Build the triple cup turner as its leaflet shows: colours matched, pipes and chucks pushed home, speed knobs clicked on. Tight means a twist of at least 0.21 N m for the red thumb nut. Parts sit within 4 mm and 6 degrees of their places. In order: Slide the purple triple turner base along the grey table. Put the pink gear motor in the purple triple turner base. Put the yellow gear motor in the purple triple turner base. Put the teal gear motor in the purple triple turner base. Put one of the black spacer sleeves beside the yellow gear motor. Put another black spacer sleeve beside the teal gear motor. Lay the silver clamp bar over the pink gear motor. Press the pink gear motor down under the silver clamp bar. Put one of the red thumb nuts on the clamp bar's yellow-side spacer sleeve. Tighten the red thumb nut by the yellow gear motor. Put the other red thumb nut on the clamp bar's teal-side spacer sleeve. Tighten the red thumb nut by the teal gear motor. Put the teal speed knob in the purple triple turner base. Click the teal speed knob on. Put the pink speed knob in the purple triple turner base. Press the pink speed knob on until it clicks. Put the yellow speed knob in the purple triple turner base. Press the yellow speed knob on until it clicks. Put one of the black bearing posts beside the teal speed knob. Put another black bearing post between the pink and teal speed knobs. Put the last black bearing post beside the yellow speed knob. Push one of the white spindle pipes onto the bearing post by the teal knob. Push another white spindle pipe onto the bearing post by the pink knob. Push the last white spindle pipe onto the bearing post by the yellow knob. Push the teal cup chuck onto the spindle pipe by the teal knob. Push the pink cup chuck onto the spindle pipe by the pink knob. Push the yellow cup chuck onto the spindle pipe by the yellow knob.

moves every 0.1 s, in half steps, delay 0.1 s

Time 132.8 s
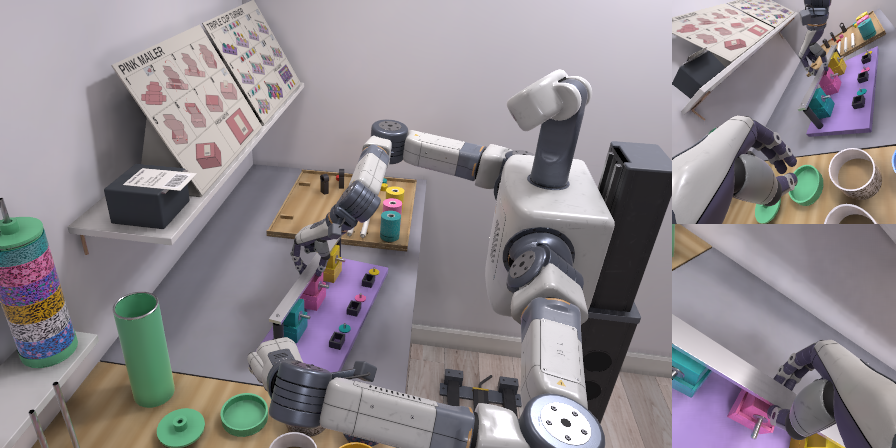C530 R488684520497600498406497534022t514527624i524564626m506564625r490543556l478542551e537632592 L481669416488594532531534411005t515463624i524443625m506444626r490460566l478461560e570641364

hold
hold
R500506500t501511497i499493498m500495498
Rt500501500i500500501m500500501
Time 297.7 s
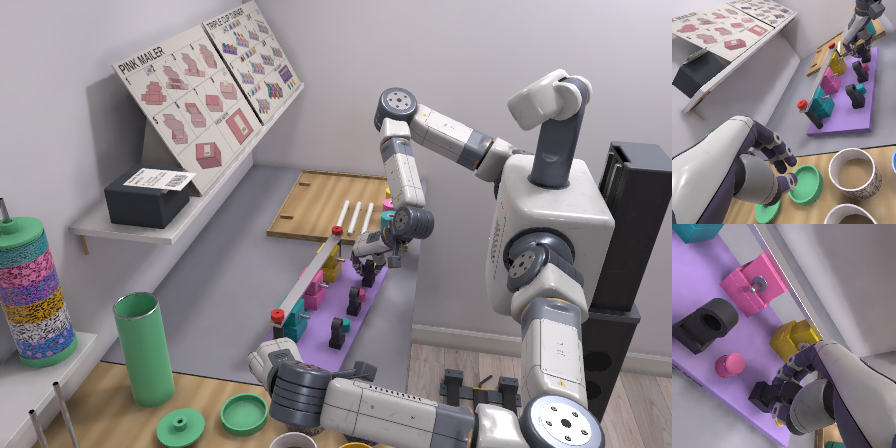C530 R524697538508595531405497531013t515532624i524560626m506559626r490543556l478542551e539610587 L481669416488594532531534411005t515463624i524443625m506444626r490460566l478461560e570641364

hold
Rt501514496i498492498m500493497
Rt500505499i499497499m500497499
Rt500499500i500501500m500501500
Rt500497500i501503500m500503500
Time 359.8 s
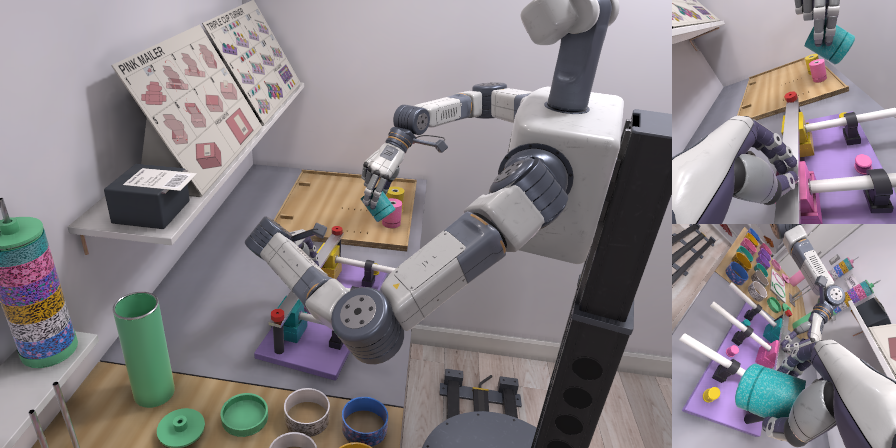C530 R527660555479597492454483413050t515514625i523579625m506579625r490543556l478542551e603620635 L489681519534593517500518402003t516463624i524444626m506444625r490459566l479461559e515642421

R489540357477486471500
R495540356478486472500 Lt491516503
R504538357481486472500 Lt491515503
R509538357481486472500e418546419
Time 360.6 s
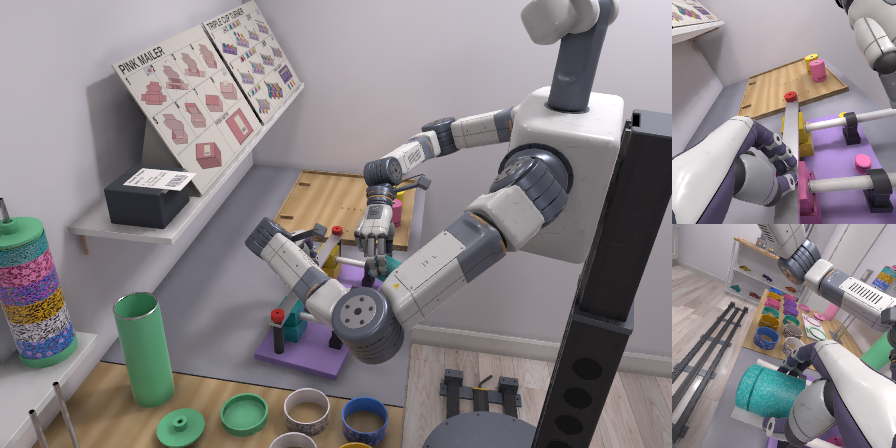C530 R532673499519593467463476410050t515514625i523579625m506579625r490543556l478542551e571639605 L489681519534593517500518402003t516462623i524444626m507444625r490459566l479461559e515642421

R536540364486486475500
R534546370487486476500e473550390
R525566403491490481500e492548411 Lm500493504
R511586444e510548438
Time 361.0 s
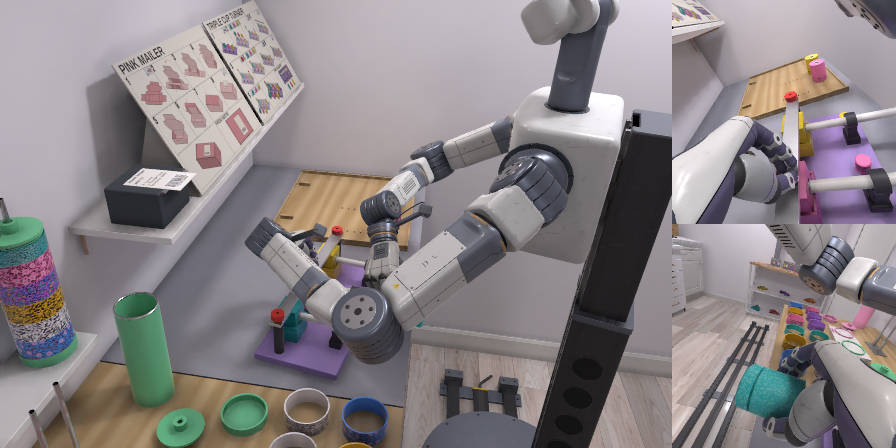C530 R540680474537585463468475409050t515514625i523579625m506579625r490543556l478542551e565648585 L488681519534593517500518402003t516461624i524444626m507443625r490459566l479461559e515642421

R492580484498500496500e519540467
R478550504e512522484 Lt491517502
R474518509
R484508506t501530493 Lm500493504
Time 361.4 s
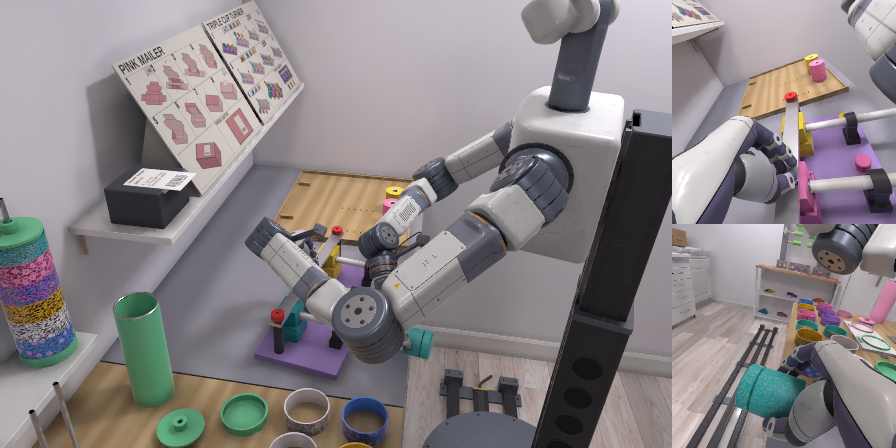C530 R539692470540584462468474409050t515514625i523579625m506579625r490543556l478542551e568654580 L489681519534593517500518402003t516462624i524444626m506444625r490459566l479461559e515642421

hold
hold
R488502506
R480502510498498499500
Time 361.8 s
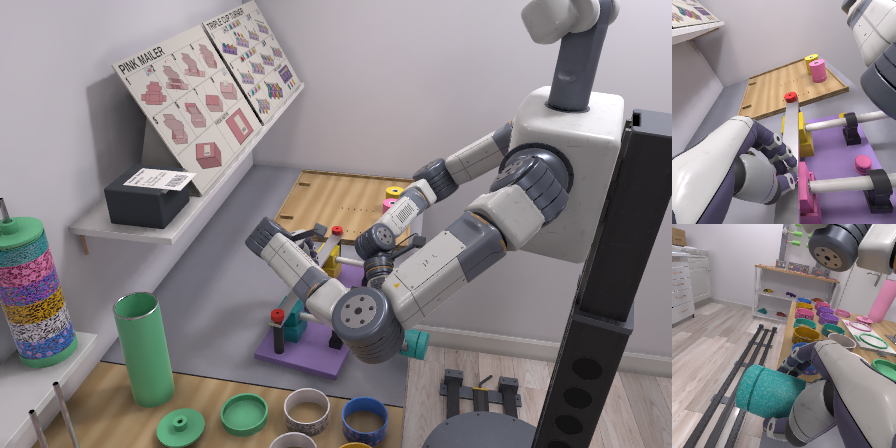C530 R538693470539584462468474409050t515514624i523579625m506579625r490543556l478542551e568654580 L489681519534593517500518402003t516462624i524444626m506444625r490459566l479461559e515642421

R476502513
R480502508
R485502504
Lt492516502m501492504
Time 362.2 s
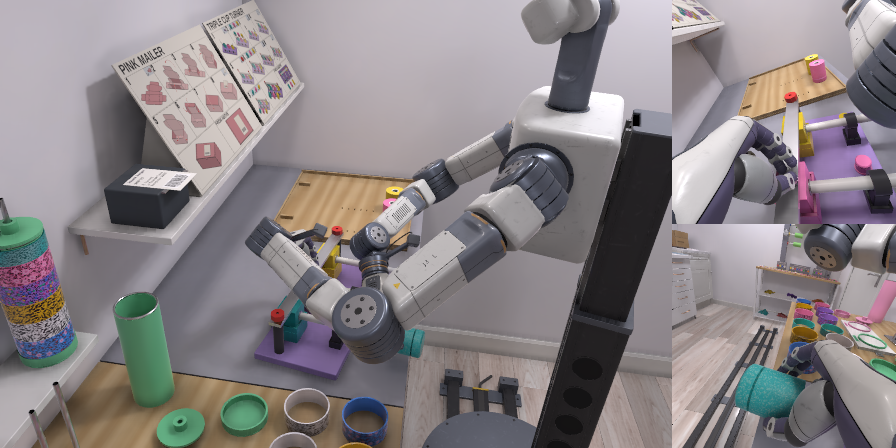C530 R536693471540583462469473409050t516514625i523579625m506579625r490543556l478542551e567654579 L489681519534593517500518402003t516462624i524444626m506444625r490459566l479461559e515642421

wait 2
Rt502543487i499479496m499478493l500500501
Rt503549481i498475494m499475491
R478500507t503551480i498473493m499472490 Lm501491504
R467500508i497472493l501500500
R457502511
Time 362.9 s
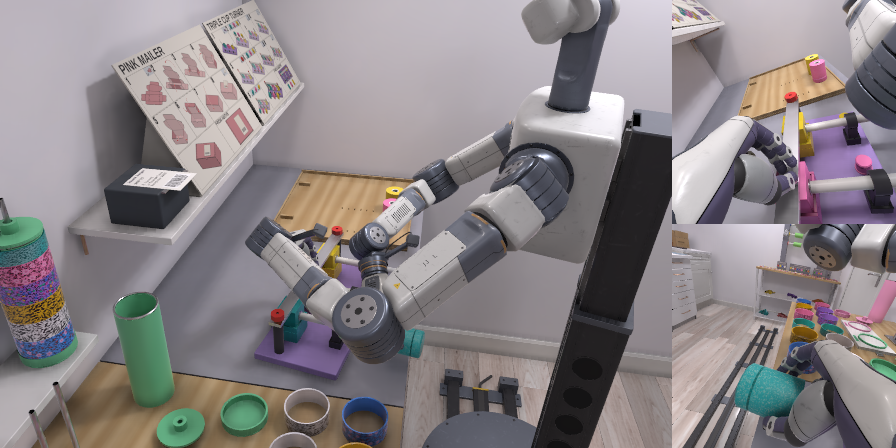C530 R535693472540583462469473409049t516514625i525579625m506579625r490543556l478542551e567654578 L489681519533593517500518402003t516462624i524444626m506444625r490459566l479461559e515642421

R452504512
R446502518 Lm500492504
R442500520500502500500t501552479
R442500523e480480493
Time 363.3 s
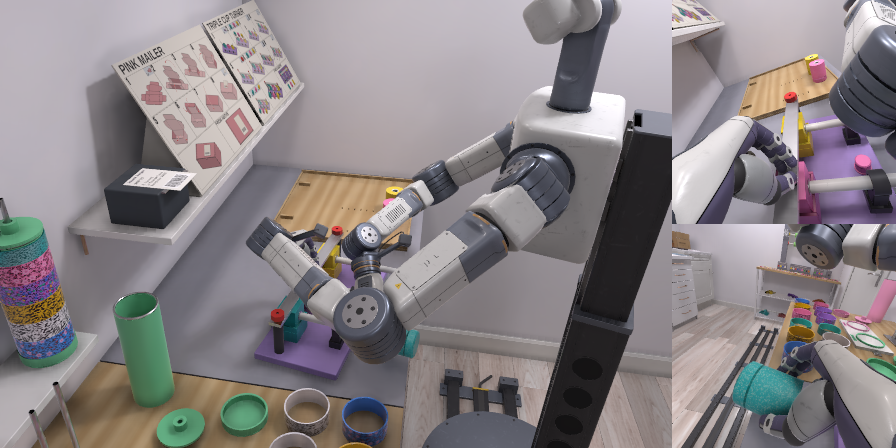C530 R531693472541583462470473409049t521514625i524579625m507577626r490543556l478542551e566653576 L489681519533593517500518402003t515462624i524444626m506443626r490459566l479461559e515642421

R446502520e481478496 Lm500493503
R453502518 Lt494517502
hold
hold
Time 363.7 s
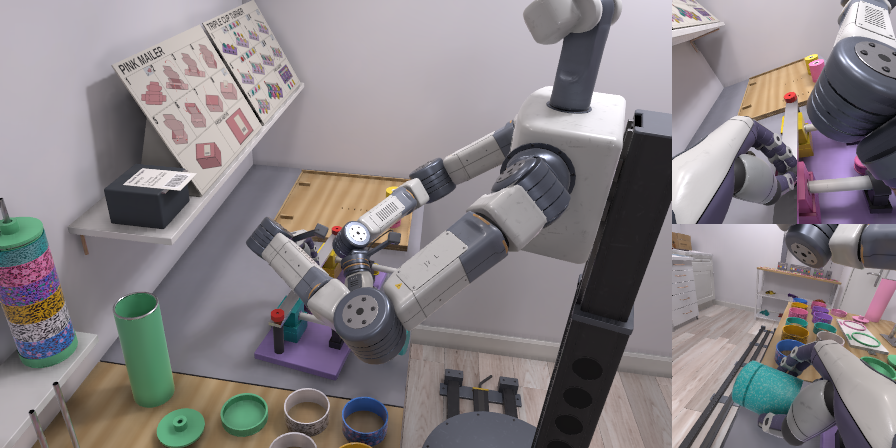C530 R527693473542583463471473408049t522514625i525579626m507578626r490543556l478542551e564651575 L489681519533593517500519402004t514462624i524444626m506443625r490459566l479461559e515642421

hold
R463502518503502502500 Lm501494504
R453504521502498504500 Lt495516503
R447504523502498504500
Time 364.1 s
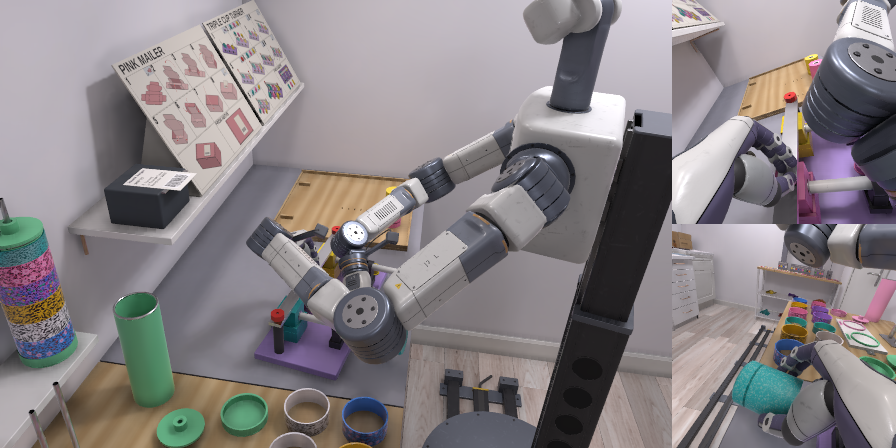C530 R525693474542583464472474408049t522514625i525579626m507578626r490543556l478542551e563650574 L489681519533593517500519402004t515462623i524444626m506443625r490459566l479461559e515642421

R450504521502498504500
R460502518
Lt495515503m500494503
hold
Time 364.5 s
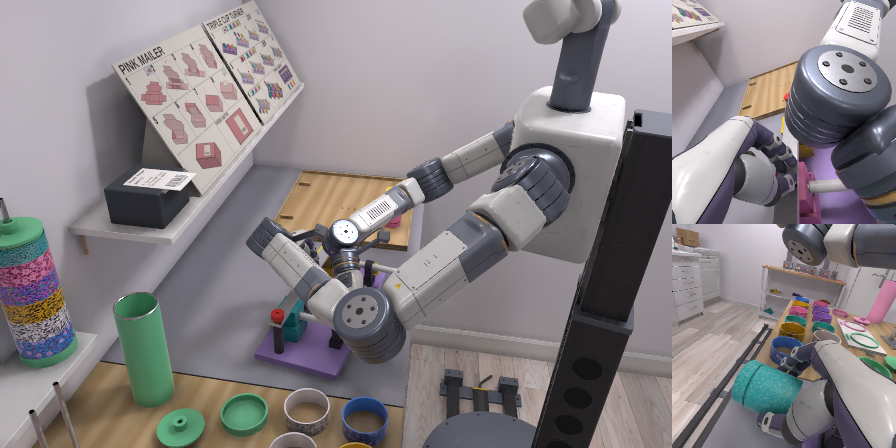C530 R522693475541584465475474407049t523515625i525579626m507577626r490543556l478542551e562650572 L489681519533593517500519402003t515462624i524444626m506443626r490459566l479461559e515642421

hold
R477502511500500500500t497545484i497475494m499477492r500500499
R485502507500496500500t496537489i497479496m499481494
R490504503500496500500t495531492i498483497m499484495 Lm500495503
R496504499500496500500t494527494i498485497m499486496
R497504500t494525495i499486498m499488497 Lm500495503
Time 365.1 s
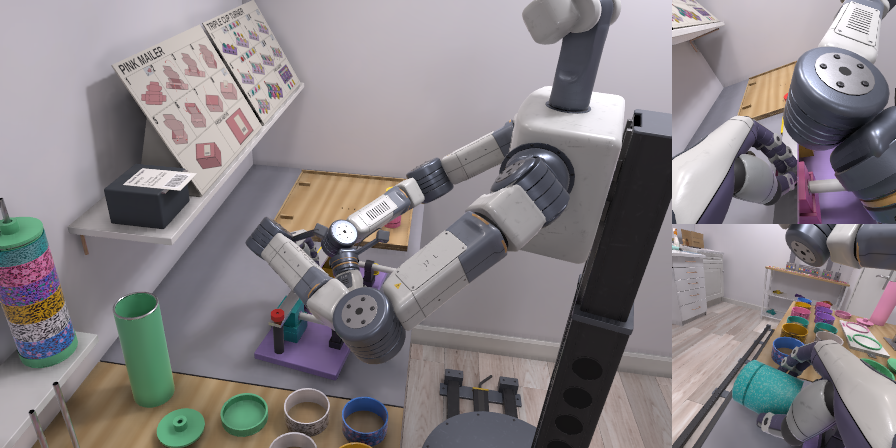C530 R523693475542584466477474406049t523514625i524579626m507577626r490543556l478542551e562650571 L489681519534593517499518402004t515462624i524444626m506443626r490459566l479461559e515642421

Rt494523496i499487498m500489497 Lt496515503
R494502501500498500500t495522497i500489499m500490498 Lm500495503
Rt496521497
Rt497521497i499490499m500491498
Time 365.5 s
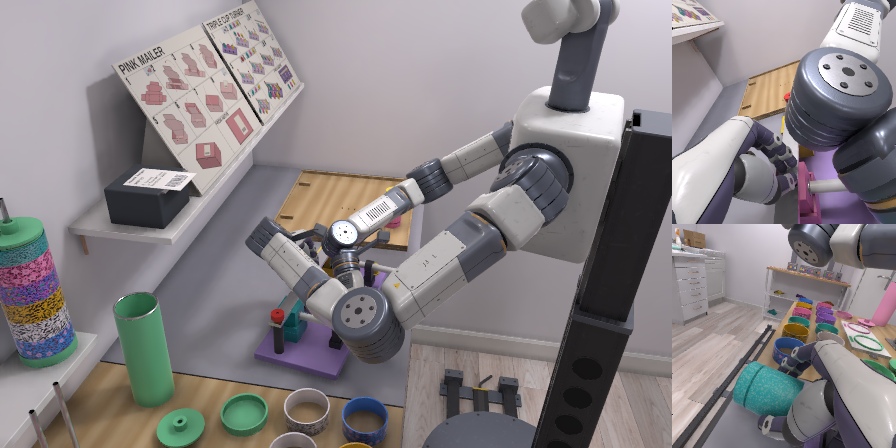C530 R523693475542584467478474406050t521512625i524579625m506577625r490543556l478542551e562650571 L489681519534593517499518402004t516462624i524444626m506442626r490459566l479461559e515642421

Rt498511499i499495500m500496499 Lm500497502
Rt500501500i499500500m500500499
Rt500498500i500502500m500502500
Rt500496500i500504500m500504500 Lt495514502m500498501
Rt498491499i500510499m500511500r500499502l500499501
Rt496492500i500509500m500511500r500497503l500500503 Lm500499501
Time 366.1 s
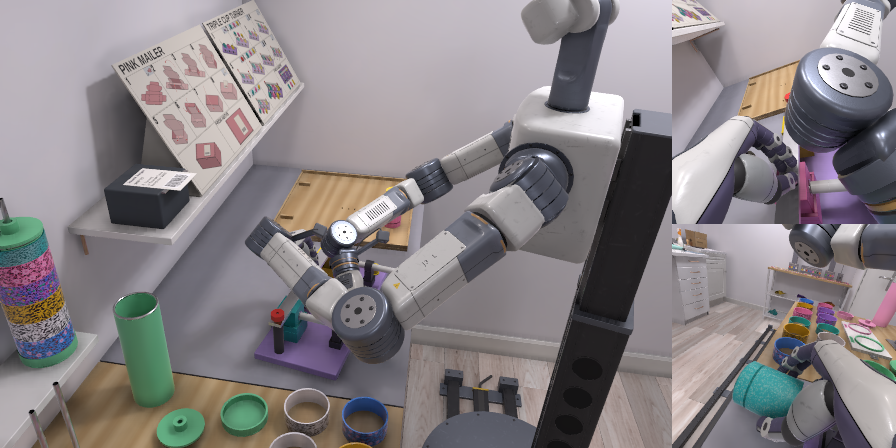C530 R523693475542584467479474406057t521509625i523582626m506581625r490543556l478542551e561650571 L489681519534593517499518402004t516462624i524444626m507442626r490459566l479461559e515642421

Rt495496500i500505500m500507500r500498506l500499503
Rt496500500r500499504l501498506
Lm499500501
Rt499501500r500500502l500500503 Lt494514503
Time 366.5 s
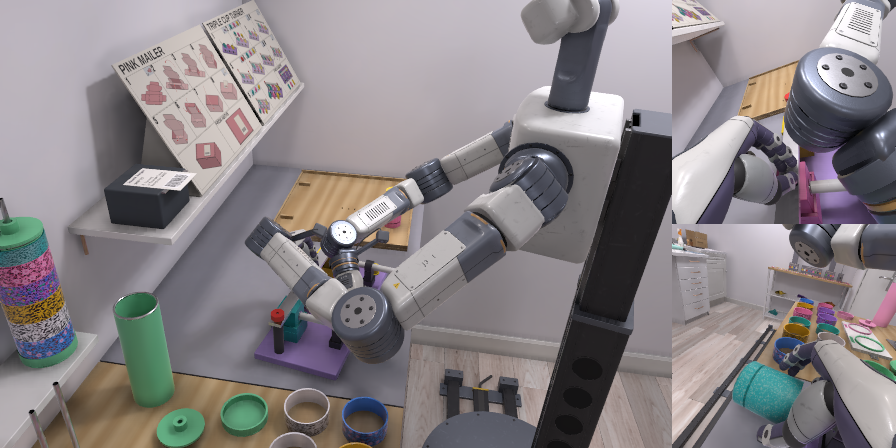C530 R523693475542584467479474406071t516503625i523590625m506590625r490540561l478540556e561650571 L489681519534593517499518402005t516462624i524444626m507442626r490459566l479461559e515642421

R496492502r500500502l500500502 Lm499501501
R498474506r500500502
R500450510t499500500r500500502e486466534 Lt494514502
R509426511r500500502e478448548 Lm500502500
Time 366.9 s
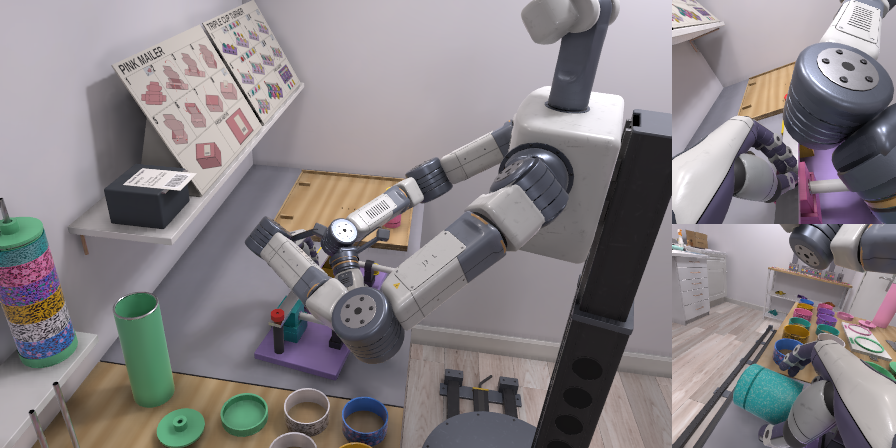C530 R523690476542584467479474406070t516504625i523589625m506590625r490540564l478540559e561648573 L489681519534593517499518402004t516462625i524444626m506442626r490459566l479461559e515642421

R526406509r500500502e479440556
R549390503501500498500e491454557
R551404524507504505500 Lm500502499
R537438568514510515500
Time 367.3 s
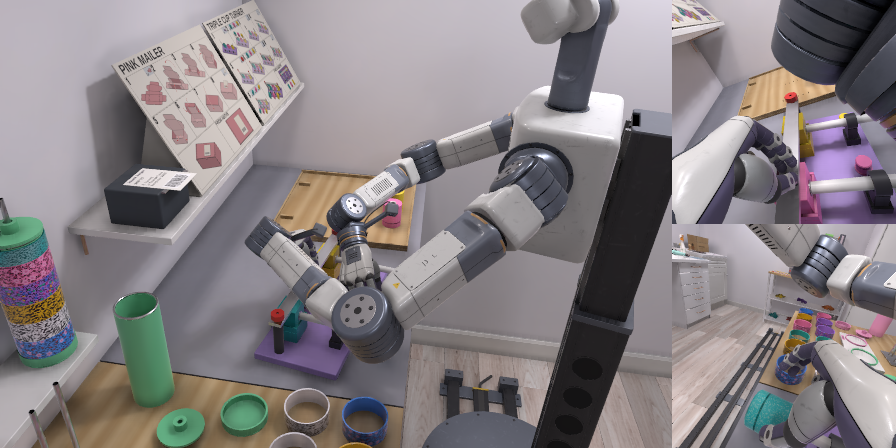C530 R530672477542585467479474406070t515504625i523589625m506590625r490540566l478540559e558638585 L489681519534593517499518402004t516462625i524444626m506442626r490459566l479461559e515642421

R507482613523516523500 Lm500503499
R488514634525518527500 Lt494514502
R477534639526520529500e552454603 Lm499503499
R474542636525520527500e557460592
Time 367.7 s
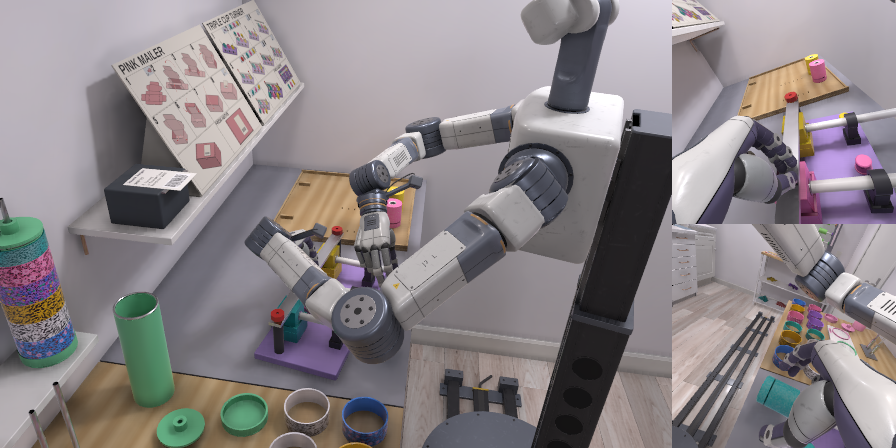C530 R532669498525594476472483405070t515504625i523589625m506590625r490540566l478540559e565628605 L488681519534593517500518402004t516462624i524444626m507443626r490459566l479461559e515642421

R471542637527518527500
R471542637527518527500
R474540639528518530500
R480540638528520530500 Lt493514502
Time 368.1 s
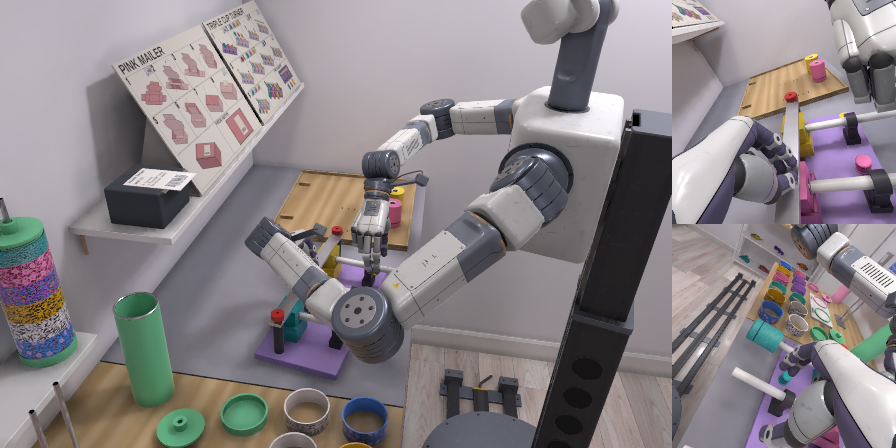C530 R526676524504600491462493408070t515504625i523589625m506590625r490540566l478540559e578622621 L488681519534593517499518402003t516462624i524444626m506444625r490459566l479461559e515642421

R489536639530520531500
R496532640530522531500
R505528641531522532500 Lm500502500
R515522641532524535500
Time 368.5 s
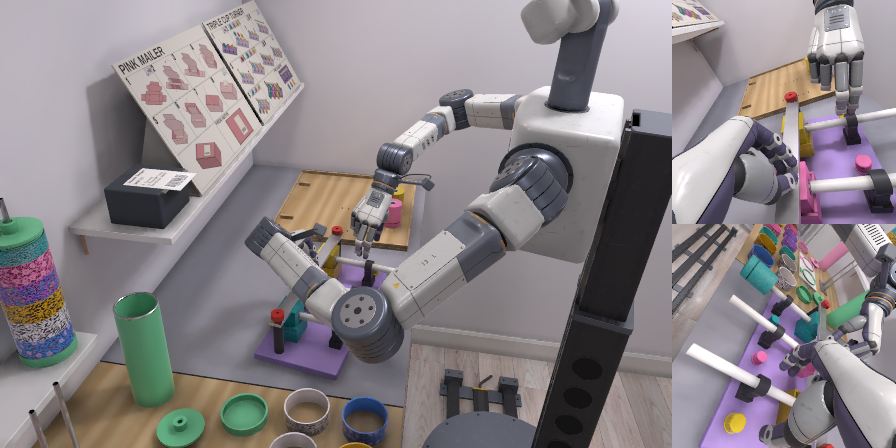C530 R525682551484598510451501413070t515504625i523589626m506590625r490540566l478540559e595621632 L488681519534593517499518402003t516462624i524444626m506444625r490459566l479461559e515642421

R525518641533524536500e620500542
R533512639535524537500
R542508638535524537500
R548504633535524537500 Lm500501500
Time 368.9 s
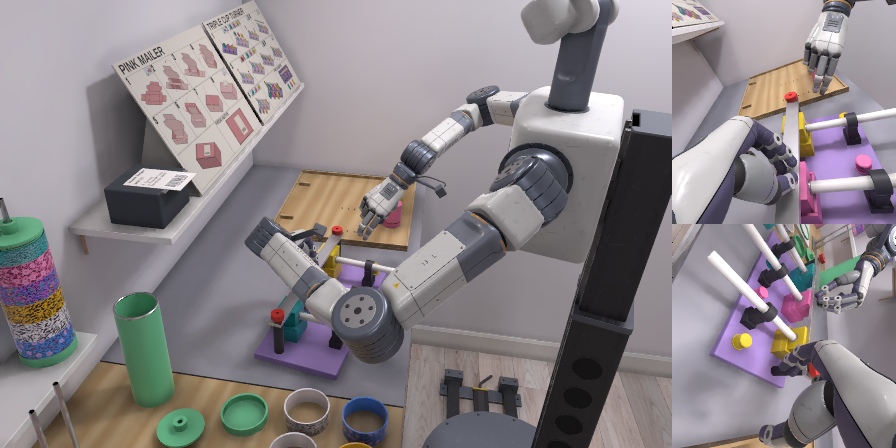C530 R530685578465587534437505423070t515504625i523589626m506590625r490540566l478540559e619621638 L488681519534593517500518402003t516462624i524444626m506444625r490459566l479461559e515642421

R552502633535524537500
R555500633535524537500 Lt492513502
R552500626534524534500
R546500611531522532500
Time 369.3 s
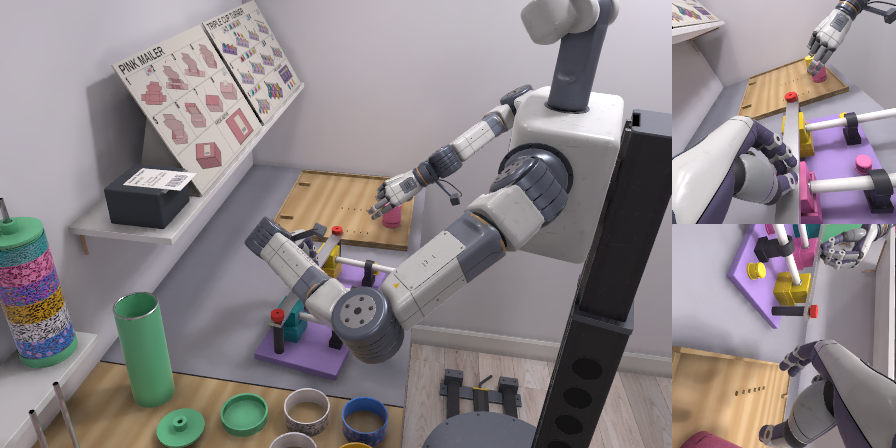C530 R540684604454567558424504435070t515504625i523589626m506590625r490540566l478540559e643619638 L488681519534593517500518402003t516462624i524444626m506444625r490459566l479461559e515642421

R533506585524516525500
R518516557516510516500e523494495
R506520529509506509500e503500500
R497514510505502503500 Lm500500501
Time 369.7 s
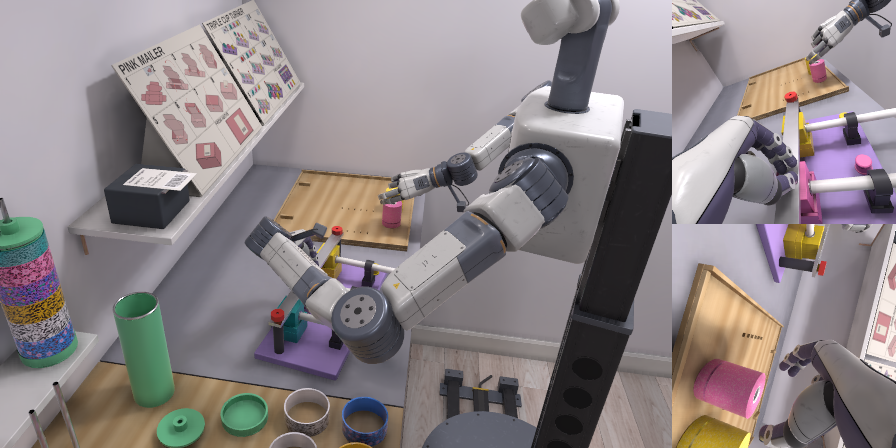C530 R547684619451552570418500443070t515504625i523589626m506590625r490540566l478540559e650617637 L488681519534593517500518402003t516462624i524444626m506444625r490459566l479461559e515642421

hold
hold
hold
R494518501
R493534500
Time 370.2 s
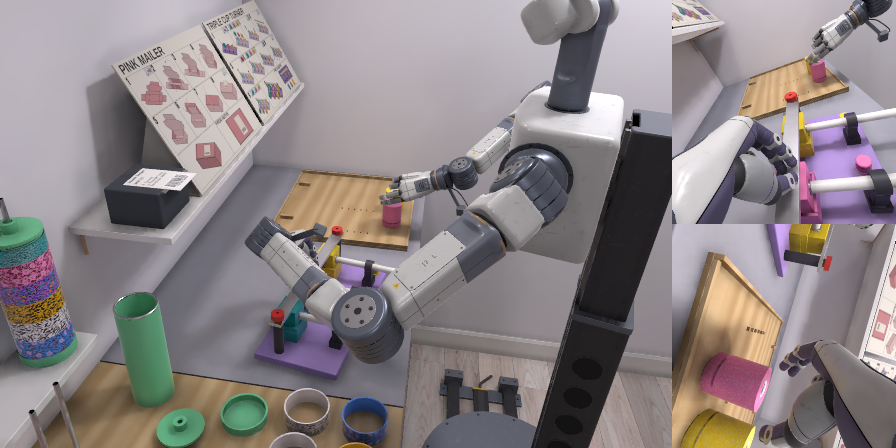C530 R547685619451550571418500443070t515504625i523589626m506590625r490540566l478540559e650618637 L488681519534593517500518402003t516462624i524444626m506444625r490459566l479461559e515642421

R494550498 Lt491513502m500499501
R494554498
R496550499
R496540502
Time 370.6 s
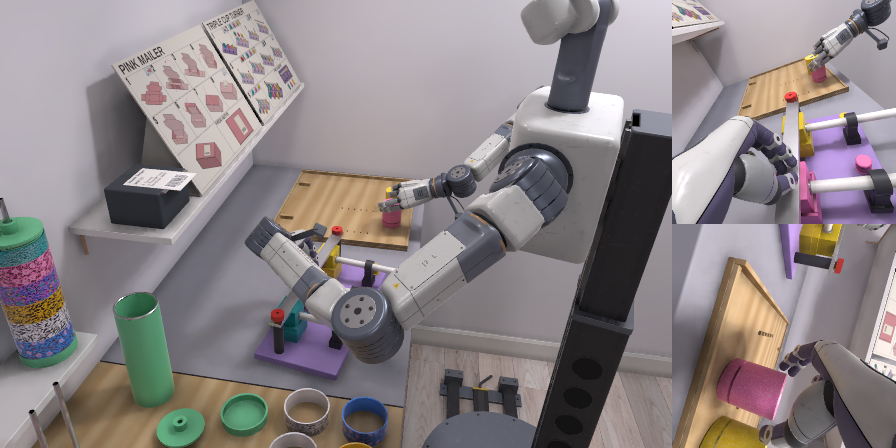C530 R546694619451550571418500443070t515504625i523589626m506590625r490540566l478540559e647623637 L488681519534593517500518402003t516462624i524444626m506444625r490459566l479461559e515642421

R497524500
hold
R496504499
hold
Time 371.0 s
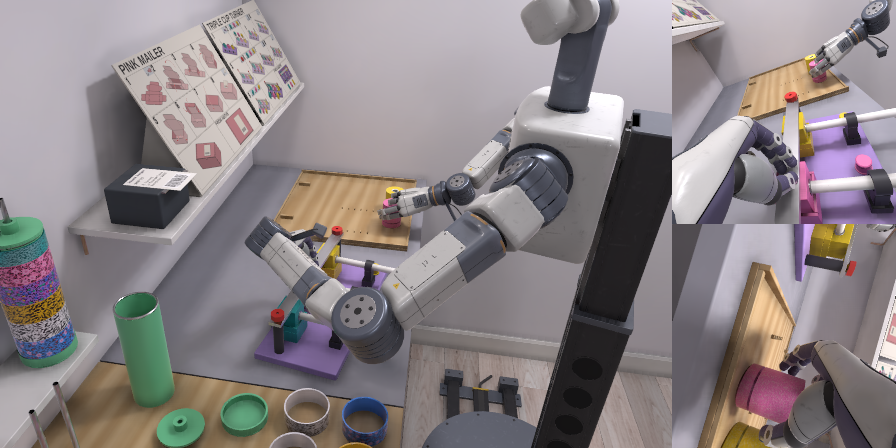C530 R547698619451550571418500443070t515504625i523589626m506590625r490540566l478540559e646625636 L488681519534593517500518402003t516462624i524444626m506444625r490459566l479461559e515642421

Lm500498501
Rt500504500i500496500m500495500
hold
Ri500496500m500495500
Rt500504500i500496500m500495500
Ri500495500m500495500
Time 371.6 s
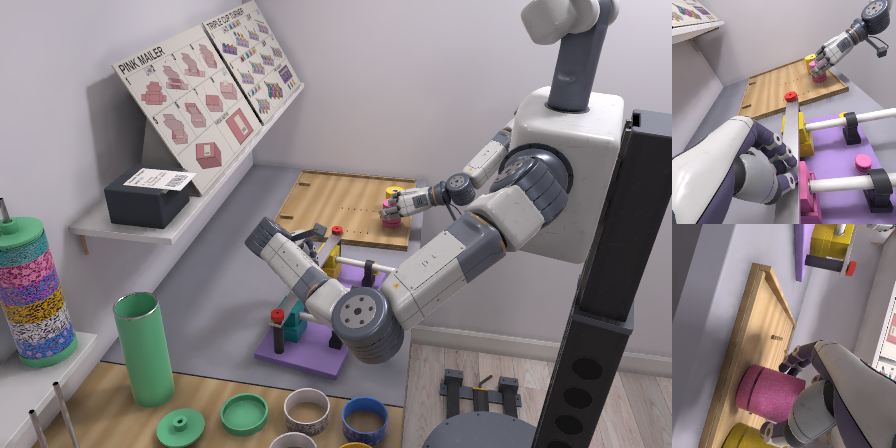C530 R547698619451550571418500443062t515507625i523585625m506584625r490540566l478540559e646625636 L489681519534593517500518402003t516462624i524444626m506444625r490459566l479461559e515642421

Rt500504500i500495500m500495500
Rt500504500i500495500m500495500 Lt490514502
Rt500499500i500495500m500499500 Lm501499502
Rt500501500i501500500m500499500
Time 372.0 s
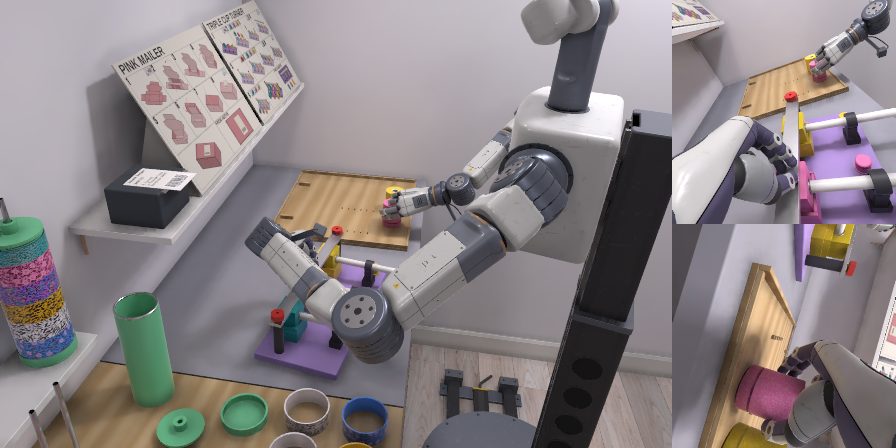C530 R547698619451550571418500443055t515510625i523579626m506579626r490540566l478540559e646625636 L489681519534593517500518402003t516462624i524444626m506444625r490459566l479461559e515642421

Rt500512499i500496499m500495498r500500499l501500499
Rt501524497i499491499m500489497r500500497l500500498 Lm500498502
Rt502530494i499487498m499486496l501500497
R494492501i499487498r500500497
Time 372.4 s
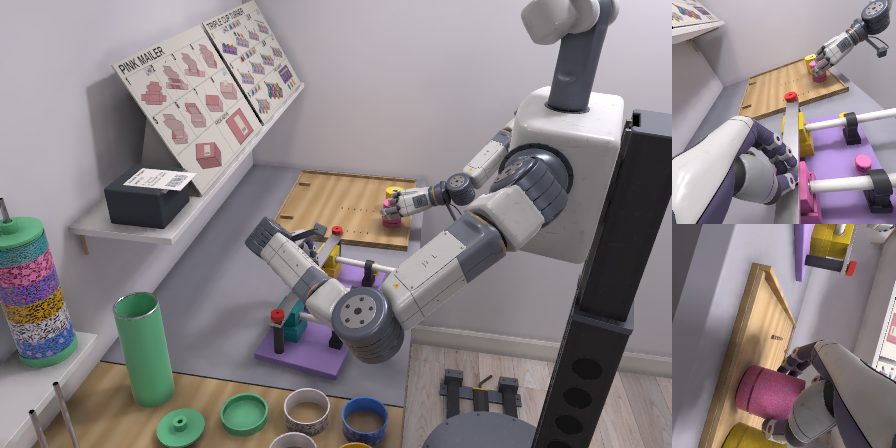C530 R547698619451550571418500443051t515512624i524579625m506579625r490540563l479540557e646625636 L489681519534593517500518402003t516462624i524444626m507444625r490459566l479461559e515642421

R494474501t502530494i499484498m500484496r500500497l501501498
R493446503500500497500l500500498
R493424503496500495500r500500497l500500498 Lm499497502
R491412499491496489500
